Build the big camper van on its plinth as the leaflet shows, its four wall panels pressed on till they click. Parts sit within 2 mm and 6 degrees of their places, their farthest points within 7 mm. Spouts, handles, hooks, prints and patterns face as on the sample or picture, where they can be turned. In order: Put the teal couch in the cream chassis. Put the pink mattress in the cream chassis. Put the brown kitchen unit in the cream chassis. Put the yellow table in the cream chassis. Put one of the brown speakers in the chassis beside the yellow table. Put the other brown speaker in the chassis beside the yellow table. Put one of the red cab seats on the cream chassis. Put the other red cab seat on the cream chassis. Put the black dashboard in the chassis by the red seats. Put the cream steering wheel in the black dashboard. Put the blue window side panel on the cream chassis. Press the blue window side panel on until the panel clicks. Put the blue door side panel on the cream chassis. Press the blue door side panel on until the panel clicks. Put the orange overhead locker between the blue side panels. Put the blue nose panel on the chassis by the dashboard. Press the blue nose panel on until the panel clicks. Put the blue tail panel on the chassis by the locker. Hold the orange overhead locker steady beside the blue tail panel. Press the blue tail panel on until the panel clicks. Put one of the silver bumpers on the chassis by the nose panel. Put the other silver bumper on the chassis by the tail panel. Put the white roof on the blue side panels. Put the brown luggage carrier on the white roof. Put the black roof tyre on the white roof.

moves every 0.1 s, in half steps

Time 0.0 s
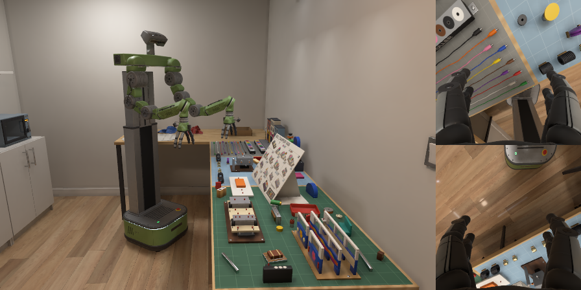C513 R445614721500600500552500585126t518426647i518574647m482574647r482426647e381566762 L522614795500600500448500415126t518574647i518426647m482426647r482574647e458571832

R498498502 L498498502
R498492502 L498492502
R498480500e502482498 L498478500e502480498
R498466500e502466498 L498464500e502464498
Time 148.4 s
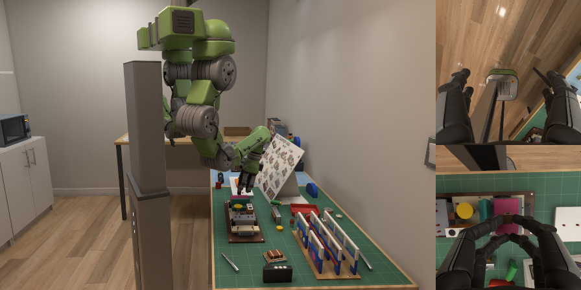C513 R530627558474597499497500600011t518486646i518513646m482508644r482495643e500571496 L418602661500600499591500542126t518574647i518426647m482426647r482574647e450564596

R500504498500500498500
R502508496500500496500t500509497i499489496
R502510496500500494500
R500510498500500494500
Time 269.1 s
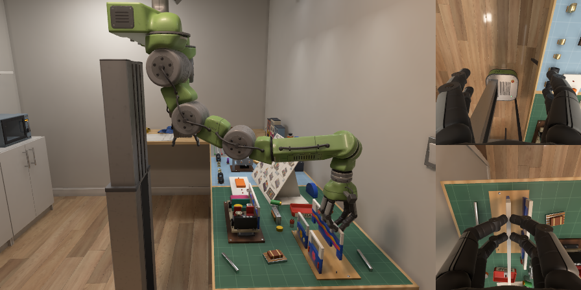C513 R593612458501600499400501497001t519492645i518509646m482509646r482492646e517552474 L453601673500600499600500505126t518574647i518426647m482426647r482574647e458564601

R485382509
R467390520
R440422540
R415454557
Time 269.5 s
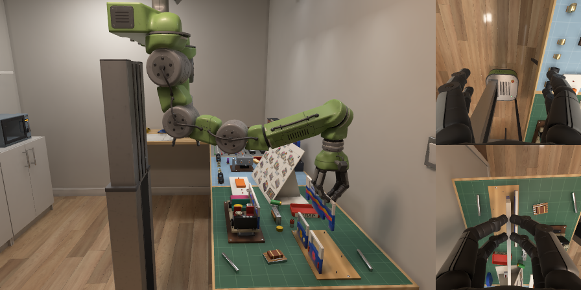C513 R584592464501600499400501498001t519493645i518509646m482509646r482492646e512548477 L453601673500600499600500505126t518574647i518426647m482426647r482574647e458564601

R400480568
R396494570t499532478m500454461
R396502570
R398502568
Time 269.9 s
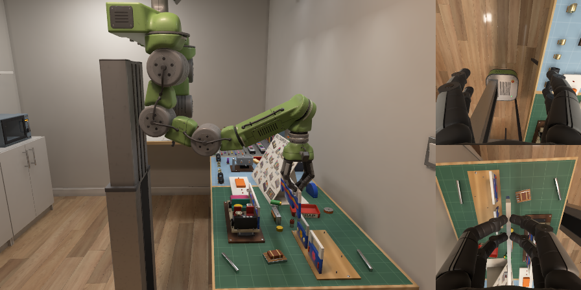C513 R562590479502600499400502498001t518492645i518509646m482509646r482492646e492553484 L453602673500600499600500505126t518574647i518426647m482426647r482574647e458564601

R400502568
R398502568
R398502568
R396502568
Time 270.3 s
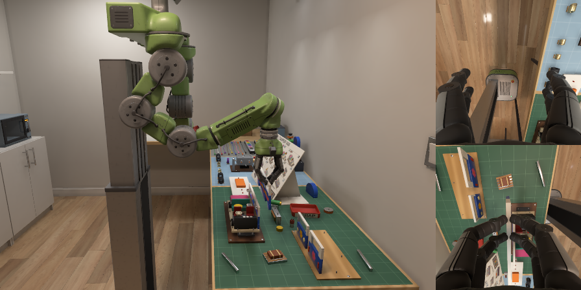C513 R541590494501600499400501498001t518492645i518509646m482509646r482492646e471555487 L453602673500600499600500505126t518574647i518426647m482426647r482574647e458564601

R396502570
R396506568502498502500
R402518564
R409538560
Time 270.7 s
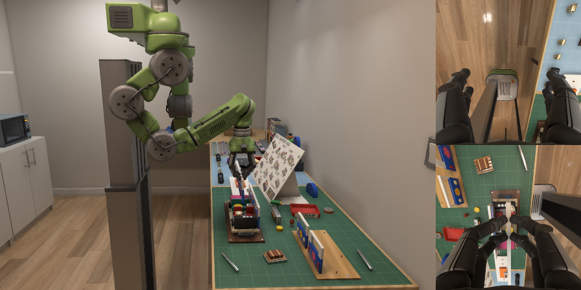C513 R520592508502600499400502497001t518492645i518509646m482509646r482492646e454557484 L453602673500600499600500505126t518574647i518426647m482426647r482574647e458564601

R433570544e452520467
R458598527
R481602511
R494588502
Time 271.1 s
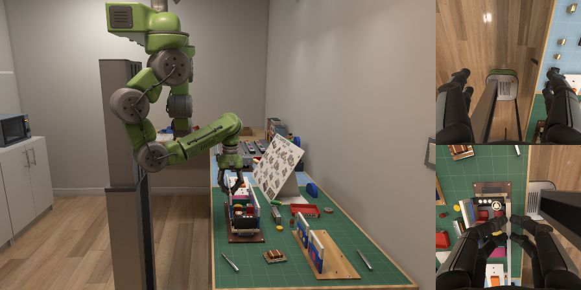C513 R512611513501600499400501497001t518492645i518509646m482509646r482492646e446564478 L453601673500600499600500505126t518574647i518426647m482426647r482574647e458564601

R498560500
R498534500
R500514498
hold
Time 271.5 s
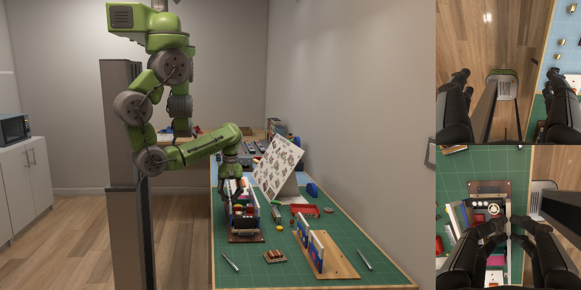C513 R513618513501600500400501497001t518492645i518509646m482509646r482492646e445568477 L453602673500600499600500505126t518574647i518426647m482426647r482574647e458564601

hold
hold
hold
hold
R500500498
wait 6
Rt501531479m500454460
R500500500
R506504502502500504500
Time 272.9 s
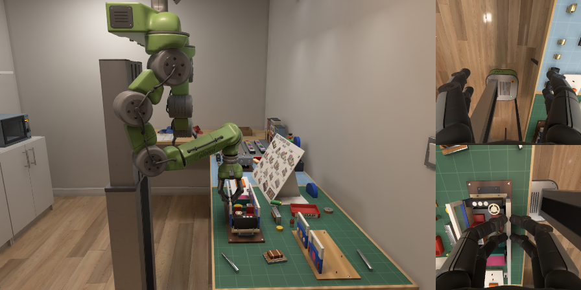C513 R513618513500600500400500497001t519492645i518509646m482509646r482492646e445568477 L453602673500600499600500505126t518574647i518426647m482426647r482574647e458564601

R514508503502498506500
R512508503502498504500
R504510502502500502500
R500512500
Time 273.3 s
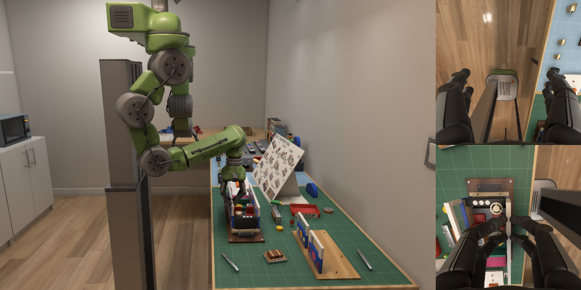C513 R515621514497600501400497496001t519492645i518509646m482509646r482492646e448569479 L453602673500600499600500505126t518574647i518426647m482426647r482574647e458564601

R500512498
hold
hold
hold
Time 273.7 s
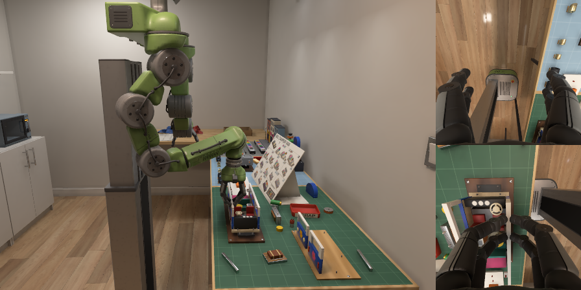C513 R515621514498600501400498496001t519492645i518509646m482509646r482492645e448569479 L453602673500600499600500505126t518574647i518426647m482426647r482574647e458564601

hold
Rt500519490i500470483m500470482r500529483
Rt500502499i500496499m500496499r500503499
Rt500499500i500501500m500501500r500499500
R498506498t500499500i500501500m500501500r500499500
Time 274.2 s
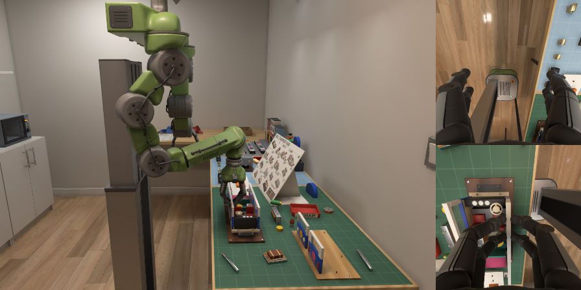C513 R515621514498600501400498496005t519490646i518511646m482511646r482490646e448569479 L453602673500600499600500505126t518574647i518426647m482426647r482574647e458564601

Rt500499500i500501500m500501500r500499500
Rt500498500i500502500m500501500r500498500
Rt500497499m500502499
Rr500498499
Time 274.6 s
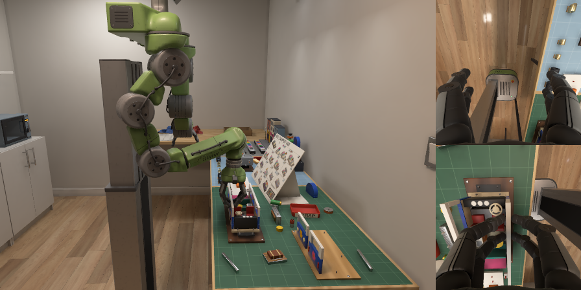C513 R514622514497600501400497496009t519488645i518513646m482512646r482488646e448569479 L453602673500600499600500505126t518574647i518426647m482426647r482574647e458564601

Rt500499500m500501500r500499500
Rt500499501i500502500m500502501r500498500
Rt500499501m500502501r500498501
Rt500498501
R500492500r500498500
R500480500m500501500r500499500
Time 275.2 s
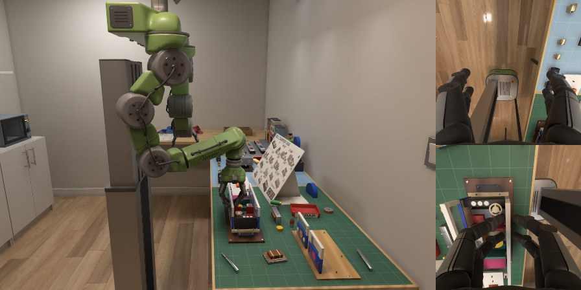C513 R514621514497600501400498496013t519485646i518515646m482514646r482485646e448569479 L453602673500600499600500505126t518574647i518426647m482426647r482574647e458564601

R499474516r500499500
R499478552498500498500
R499488576
R497496578500500498500
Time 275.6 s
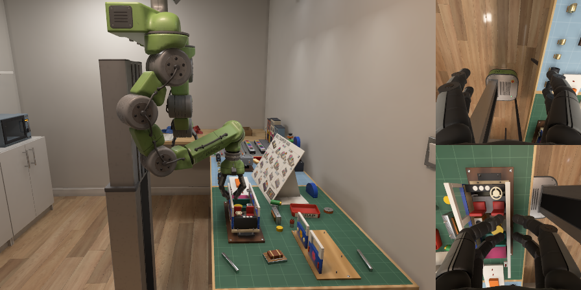C513 R514617524499600500400499496014t519485646i518515646m482515646r482485646e454569480 L453601673500600499600500505126t518574647i518426647m482426647r482574647e458564601

R498500562500500498500
R499502542
R499500522
hold
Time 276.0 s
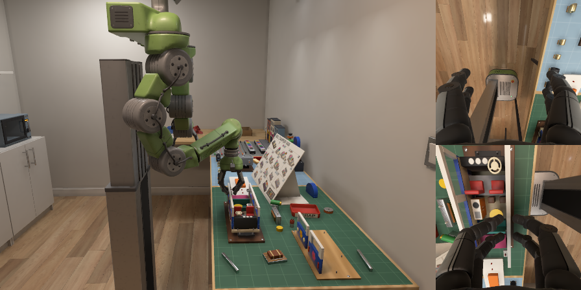C513 R514617534500600499400500496014t519485646i518515646m482515646r482485646e459570483 L453602673500600499600500505126t518574647i518426647m482426647r482574647e458564601

hold
R498500498
hold
R500500498t499504500i500496500m500495500r500504500
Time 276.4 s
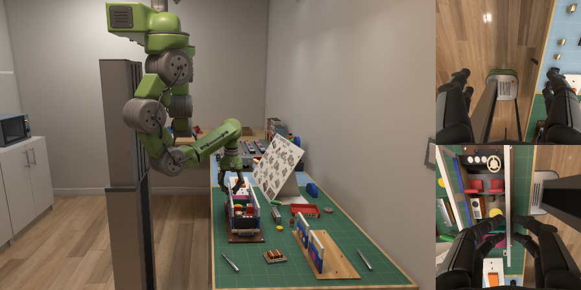C513 R514617534500600500400500496014t519485646i518515646m482515646r482485646e459570483 L453602673500600499600500505126t518574647i518426647m482426647r482574647e458564601

R500502498
R500504498t500504500i500496500m500495500r500505500
R500504498t500504500i500496500m500495500r500505500
R500504496t500504500i500496500m500495500r500505500
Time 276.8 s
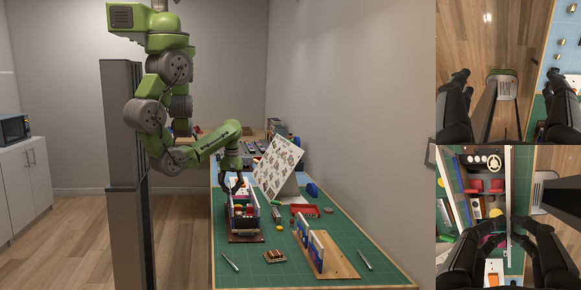C513 R514618534500600500400500496005t518490646i518511646m482510647r482490647e459570483 L453602673500600499600500505126t518574647i518426647m482426647r482574647e458564601

R500504498t500504500i500496500m500495500r500505500
R498506498t500504500i500495500m500496500r500505500
R498506498t500502499i500496498m500495498r500504498
Rt500513493i500480489m500479489r500521489
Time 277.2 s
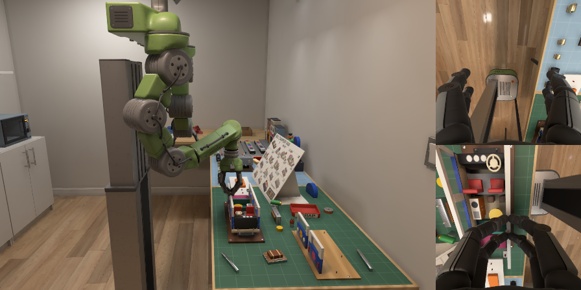C513 R514619534500600500400500496000t518494646i518507647m482506647r482493647e459570483 L453602673500600499600500505126t518574647i518426647m482426647r482574647e458564601

Rt500526484i500464475m500463474r500537474
Rt500534475i500454460m500453458r500547458
hold
hold
R500510498
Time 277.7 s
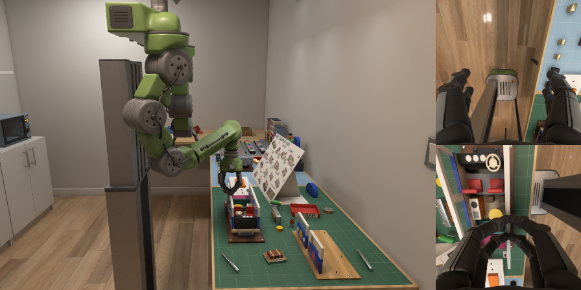C513 R514619534500600500400500496000t518497645i518506645m482505646r482494646e458571483 L453602673500600499600500505126t518574647i518426647m482426647r482574647e458564601

R500518498
R500524498500498500500
R500530498
R502534498
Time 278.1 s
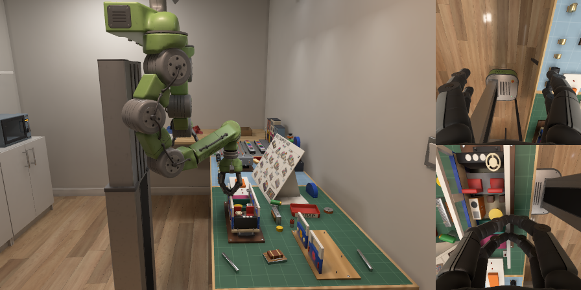C513 R514619534501600501400501496000t518497645i518506645m482505646r482494646e458571483 L452601672500600499600500504126t518574647i518426647m482426647r482574647e458564601

R502538498
hold
hold
hold
R502530498
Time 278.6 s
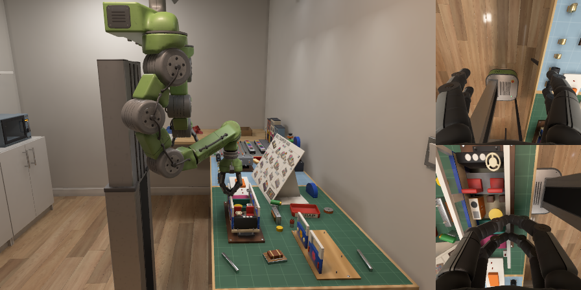C513 R514619534501600502400501496000t518497645i518506645m482505646r482494646e458571483 L452601672500600499600500505126t518574647i518426647m482426647r482574647e458564601

R502522498
R502512498
R500504498
R500502500
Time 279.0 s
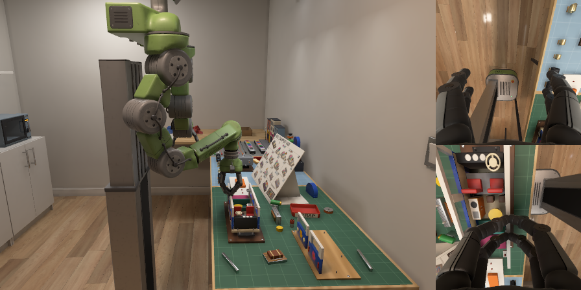C513 R514619534500600501400500496000t518497645i518506646m482505646r482494646e458571483 L453602673500600499600500505126t518574647i518426647m482426647r482574647e458564601

R502500500
hold
hold
hold
hold
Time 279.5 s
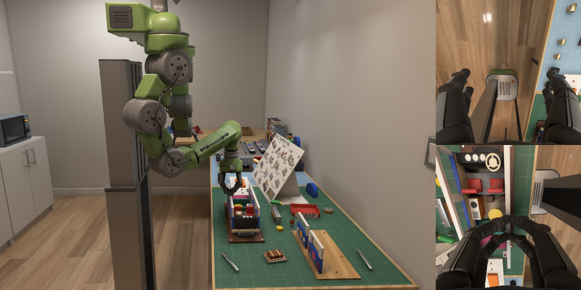C513 R514619534499600501400499496000t518497645i518506646m482505646r482494646e458571483 L453601673500600499600500505126t518574647i518426647m482426647r482574647e458564601

R500500498t500528479i500458465m500457463r500544464
R500498498500500500500t500514491i500475484m500474483r500526483
Rt500495500i500500498m500500497r500501497
Rt500488502i500510501m500511500r500490500
Rt500489502m500511501r500490501
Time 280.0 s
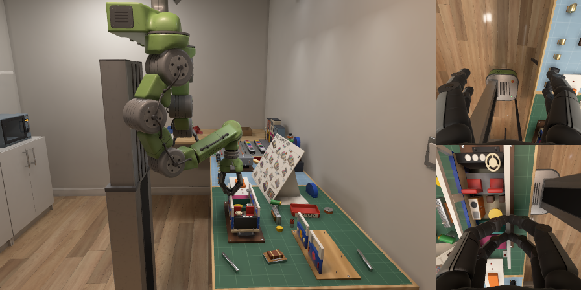C513 R514619534499600501400499496000t518491645i518508645m482507645r482492645e458571483 L453601673500600499600500505126t518574647i518426647m482426647r482574647e458564601

R498500498
R498498498m500504501
R500486498
R500474498
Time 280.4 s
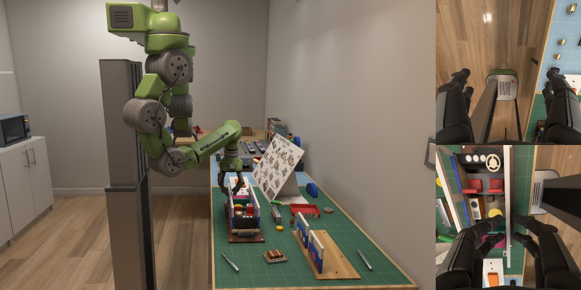C513 R514618534499600501400500496015t518484647i518516646m482516647r482484647e458570483 L453601673500600499600500505126t518574647i518426647m482426647r482574647e458564601

R500472498
R498476498
R498486498
hold
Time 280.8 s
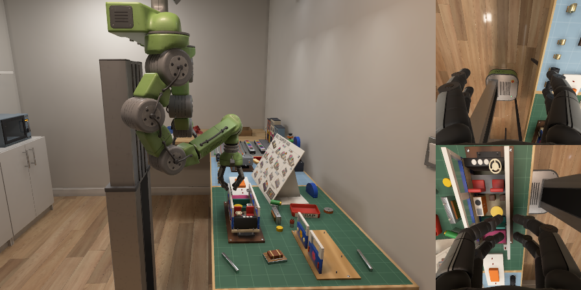C513 R514613534500600501400500496016t518484647i518516646m482516647r482484647e459569483 L453602673500600499600500505126t518574647i518426647m482426647r482574647e458564601

hold
R500510498m500499500r500501500
R500520498
R500522498
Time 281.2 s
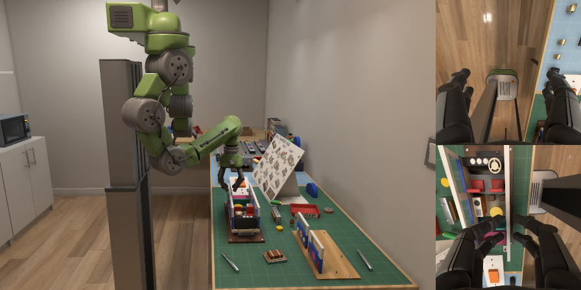C513 R514615534499600501400499496016t518484647i518516646m482516647r482485647e459569483 L453602673500600499600500505126t518574647i518426647m482426647r482574647e458564601

R500516498t500501500
R500510498
hold
hold
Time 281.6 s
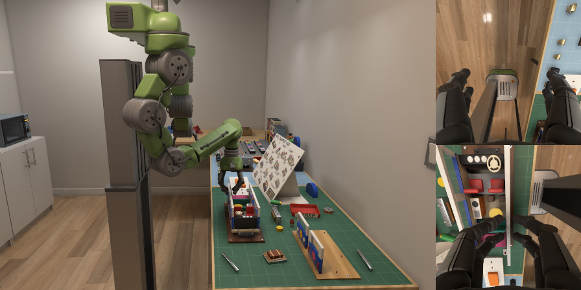C513 R514617534499600501400499496015t518485647i518516646m482515647r482485647e458570483 L453602673500600499600500505126t518574647i518426647m482426647r482574647e458564601

hold
R498500498t500505500i500495500m500495500r500505500
hold
R500502498t500505500i500495500m500495500r500505500
R500504498t500505500i500495500m500495500r500505500
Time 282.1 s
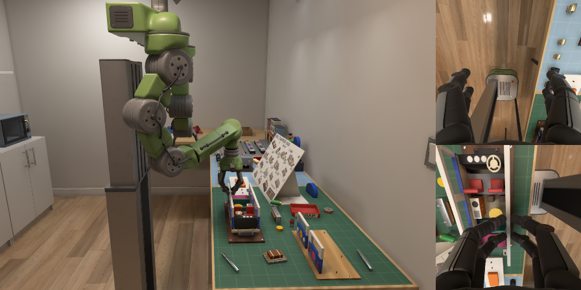C513 R514618534499600501400499496004t518490647i518511647m482510647r482490647e458570483 L453602673500600499600500505126t518574647i518426647m482426647r482574647e458564601

R500506498t500505500i500495500m500495500r500505500
R498506500t500505500i500495500m500495500r500506500
R498504498t500501499i500498499m500498499r500502499
R500504498t500511495i500485493m500484493r500516493
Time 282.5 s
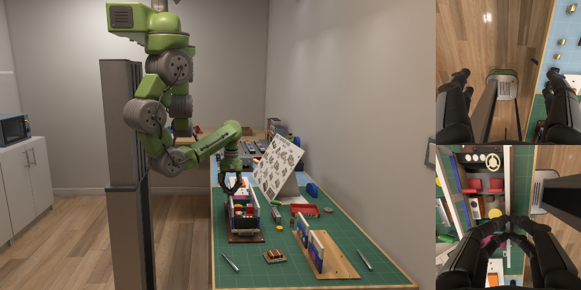C513 R514619534499600501400499496000t518494647i518507647m482507647r482493647e458571483 L453602673500600499600500505126t518574647i518426647m482426647r482574647e458564601

Rt500516492i500478488m500478488r500522488
Rt500518491i500474486m500474485r500526485
Rt500527482i500461472m500461471r500539471
Rt500534474i500453459m500453458r500547458
R498498498i500454460m500454459
R498484498t500524483i500464473m500464472r500537472
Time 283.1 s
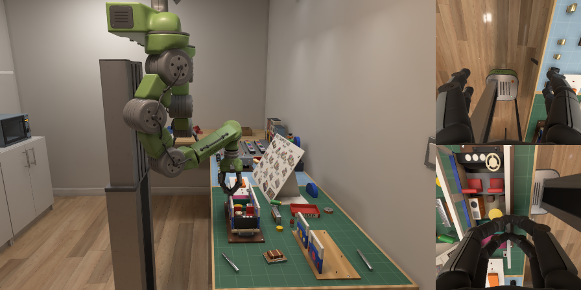C513 R514619534499600501400499496000t518497646i518506646m482505646r482494647e458571483 L453602673500600499600500505126t518574647i518426647m482426647r482574647e458564601

R498470498t500504495i500488492m500488491r500513491
R500458498t500489501i500507500m500508500r500493499
R498470496t500488501i500510501m500512501r500489500
R498484496t500491502m500510502
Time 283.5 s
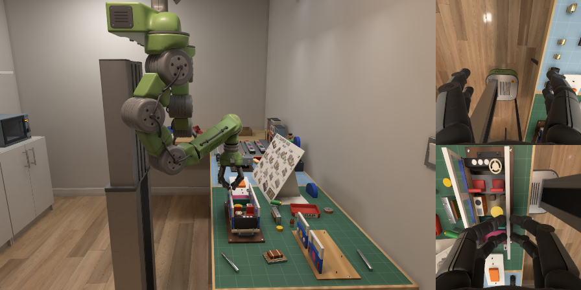C513 R514612534500600501400500496009t518486646i518512646m482512646r482488646e459569483 L453602673500600499600500505126t518574647i518426647m482426647r482574647e458564601

Rr500494501
hold
hold
hold
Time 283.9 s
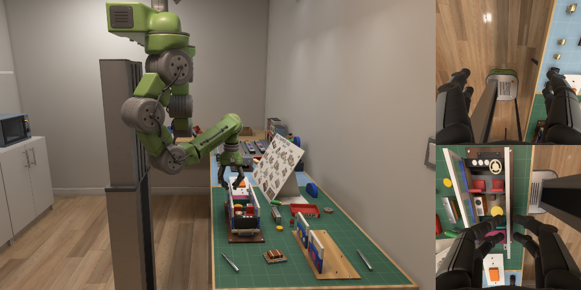C513 R514612534499600501400499496015t518484647i518515646m482516646r482484646e459568483 L453602673500600499600500505126t518574647i518426647m482426647r482574647e458564601

R500488498t500497500i500503500m500503500r500497500
R498478498t500492500i500509500m500509500r500492500
R498476498t500488500i500513500m500512500r500488500
R500480498m500510500
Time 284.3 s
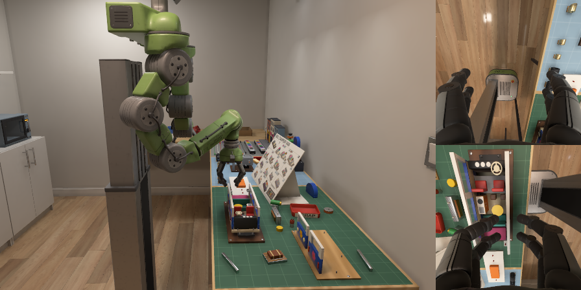C513 R514608534500600501400500496034t518475647i518525646m482525647r482476646e459567484 L453602673500600499600500505126t518574647i518426647m482426647r482574647e458564601

Ri500506500
hold
hold
R498498498
hold
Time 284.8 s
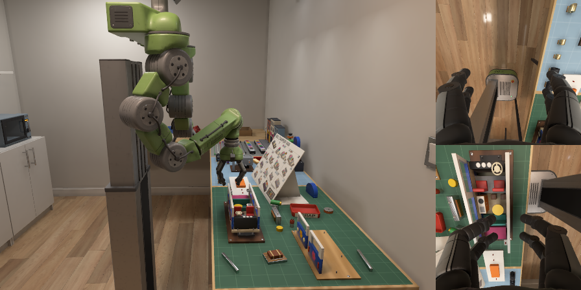C513 R514607534499600501400499496041t518472647i518528646m482528647r482472646e460566484 L453602673500600499600500505126t518574647i518426647m482426647r482574647e458564601

hold
B501503500
R500500498 B501507500
B502513500
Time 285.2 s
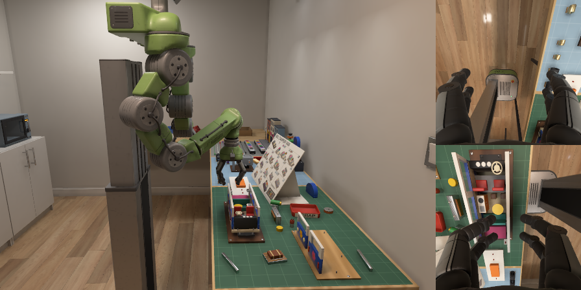C513 R514607535499600501400499496041t518472647i518528646m482528647r482472646e460566485 L453601673500600500600500505126t518574647i518426647m482426647r482574647e458564602

B503519500
B505525500
R500500506500500500500 B506529500
B506534500
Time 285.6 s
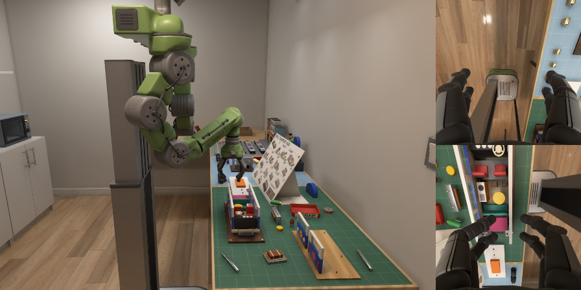C513 R515607545499600501400499496041t518472647i518528646m482528647r482472646e461566495 L455601684500600500600500505126t518574647i518426647m482426647r482574647e460564612

B507539500
B508543500
B508546500
B508550500
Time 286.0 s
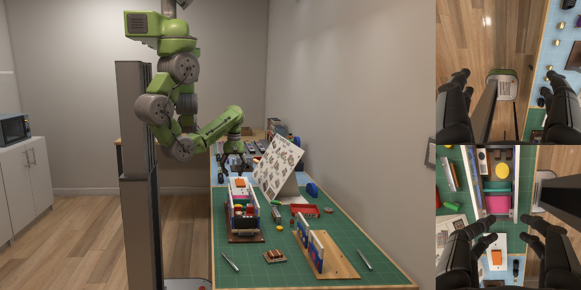C513 R518607563499600501400499496041t518472647i518528646m482528647r482472646e464566513 L457601702500600499600500505126t518574647i518426647m482426647r482574647e462564630

B509554500
B510556501
B511558501
B511560500
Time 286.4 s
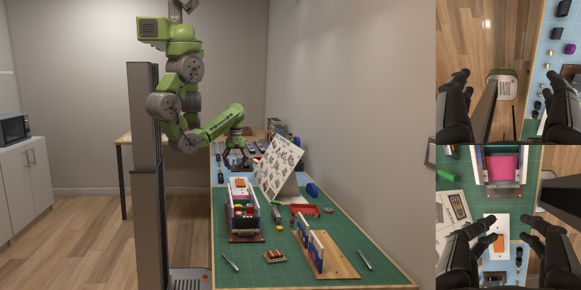C513 R521607588499600501400499496041t518472647i518528646m482528647r482472646e467566538 L460601726500600499600500505126t518574647i518426647m482426647r482574647e466564654

B511561500
B511562500
B512563500
B511562500
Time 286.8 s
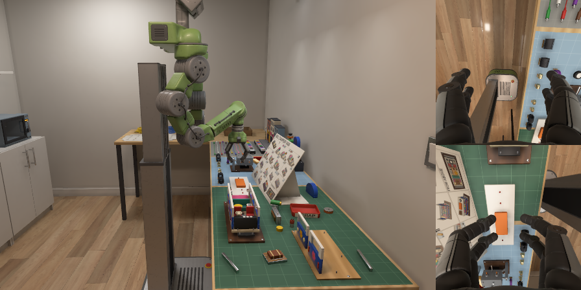C513 R526607615499600501400499496041t518472647i518528646m482528647r482472646e471566565 L465601753500600499600500505126t518574647i518426647m482426647r482574647e470564681

B511561500
B511560500
B511559500
B510557501
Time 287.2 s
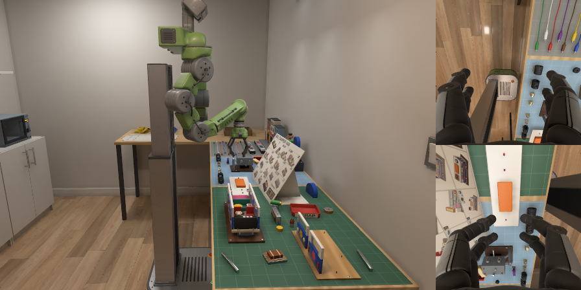C513 R530607641499600501400499496041t518472647i518528646m482528647r482472646e475566591 L468602780500600499600500505126t518574647i518426647m482426647r482574647e474564708

B509554501
B509551500
B509547500
B508543500
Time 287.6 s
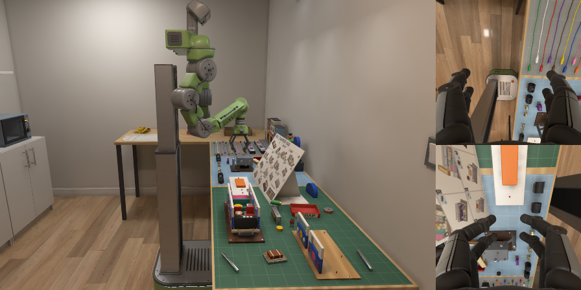C513 R533607664499600501400499496041t518472647i518528646m482528647r482472646e478566613 L471602802500600499600500505126t518574647i518426647m482426647r482574647e477564730

B507539500
B506535500
B505531500
B504525500
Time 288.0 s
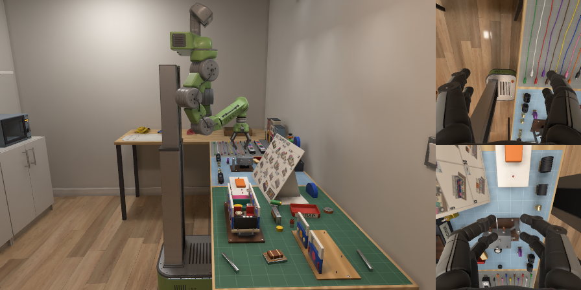C513 R535607680499600501400499496041t518472647i518528646m482528647r482472646e481566629 L474602818500600499600500505126t518574647i518426647m482426647r482574647e479564745

B504520500
B503514500
B502509500
hold
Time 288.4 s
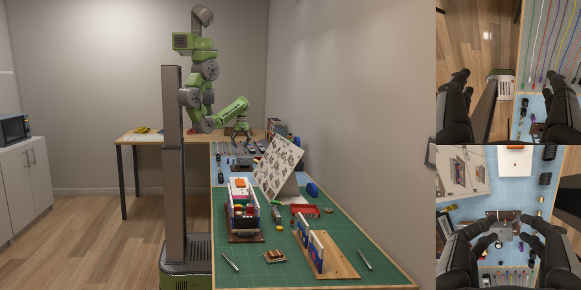C513 R536607686499600501400499496041t518472647i518528646m482528647r482472646e482566635 L475602825500600499600500505126t518574647i518426647m482426647r482574647e480564752

hold
hold
hold
hold
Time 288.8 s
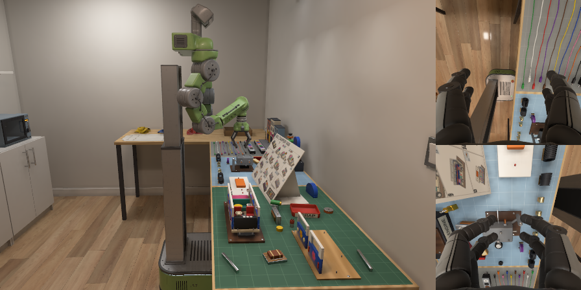C513 R536607686499600501400499496041t518472647i518528646m482528647r482472646e482566636 L475601824500600499600500505126t518574647i518426647m482426647r482574647e480564752

hold
hold
hold
hold
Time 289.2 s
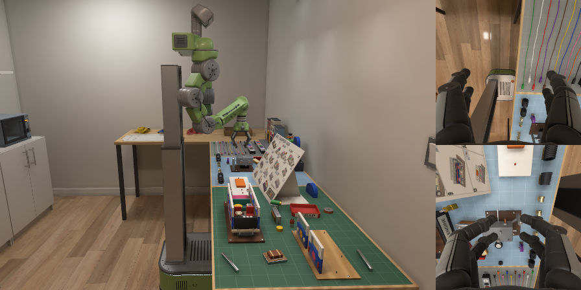C513 R536607686499600501400499496041t518472647i518528646m482528647r482472646e482566636 L475602825500600499600500505126t518574647i518426647m482426647r482574647e480564752

hold
R509500515
R522500537500496498500
R542498566500494496500
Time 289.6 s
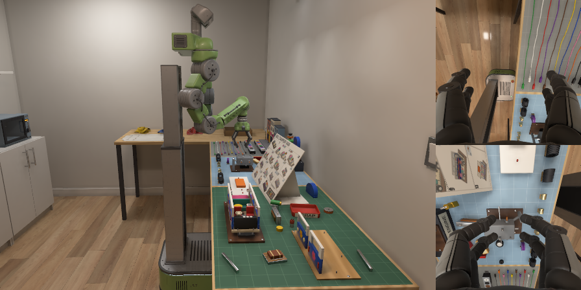C513 R538607690500600501400500495041t518472647i518528646m482528647r482472646e485567639 L475601824500600499600500505126t518574647i518426647m482426647r482574647e480564752

R556498591500492496500
R564498602502488496500
R567498606502486494500
R565498606504486492500
